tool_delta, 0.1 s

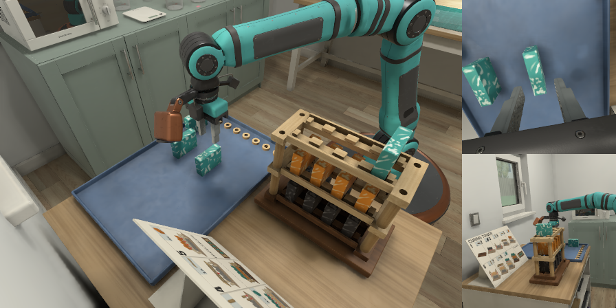R -66 494 583, 1 100 0, 74 0 -67, 42. Camera 1436, -1 70 71, 100 1 0

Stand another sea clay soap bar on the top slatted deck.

R499492535501500500500
